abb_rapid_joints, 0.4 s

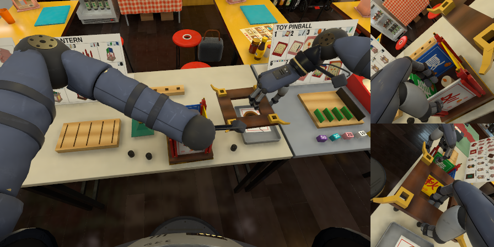R joints 87 59 -96 89 125 -70 -77, 503 -260 240, 0 0 -100, -13 99 0, 33, tips 16 23 124, 23 71 125, 7 71 125, -10 43 56, -22 42 51. L joints 89 8 -111 118 45 -93 123, 422 -25 190, 4 2 -100, -99 -12 -4, 33, tips 15 -23 124, 23 -71 125, 6 -71 125, -10 -41 64, -22 -40 58. Torso joints 795. Base. Head 0 56. Camera 121 -1 694, 56 0 -83, 0 -100 0
T_ROB_R: MoveAbsJ [86.7,58.9,-95.9,88.9,124.6,-69.8,-76.9], vmax, fine, tool0;
T_ROB_R: g_MoveTo 33.1;
T_ROB_R: Set_thumb [15.8,23.2,124.0];
T_ROB_R: Set_index [23.2,71.4,125.4];
T_ROB_R: Set_middle [7.2,71.3,125.2];
T_ROB_R: Set_ring [-10.0,43.1,55.7];
T_ROB_R: Set_little [-22.1,41.8,50.7];
T_ROB_L: MoveAbsJ [89.0,8.2,-111.3,117.8,45.3,-93.0,123.1], vmax, fine, tool0;
T_ROB_L: g_MoveTo 32.9;
T_ROB_L: Set_thumb [14.6,-23.0,124.0];
T_ROB_L: Set_index [23.4,-71.0,125.1];
T_ROB_L: Set_middle [6.5,-70.7,125.1];
T_ROB_L: Set_ring [-10.1,-41.2,64.5];
T_ROB_L: Set_little [-21.8,-39.7,58.2];
Set_torso [795.3];
Set_base [0.0,0.0,0.0];
Set_head [-0.1,56.1];

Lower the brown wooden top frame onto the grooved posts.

T_ROB_R: MoveAbsJ [88.2,53.7,-98.0,93.3,123.1,-63.7,-69.1], vmax, fine, tool0;
T_ROB_R: g_MoveTo 18.7;
T_ROB_R: Set_thumb [17.5,50.6,116.1];
T_ROB_R: Set_index [21.9,55.5,121.3];
T_ROB_R: Set_middle [6.5,57.5,119.7];
T_ROB_R: Set_ring [-10.2,43.4,55.6];
T_ROB_R: Set_little [-21.6,41.9,51.0];
T_ROB_L: MoveAbsJ [96.2,13.0,-106.4,122.7,51.4,-91.2,116.2], vmax, fine, tool0;
T_ROB_L: g_MoveTo 52.1;
T_ROB_L: Set_thumb [14.6,-13.0,123.9];
T_ROB_L: Set_index [23.3,-80.1,125.1];
T_ROB_L: Set_middle [6.5,-80.3,125.1];
T_ROB_L: Set_ring [-10.1,-40.5,66.1];
T_ROB_L: Set_little [-21.3,-38.7,59.8];
Set_torso [792.9];
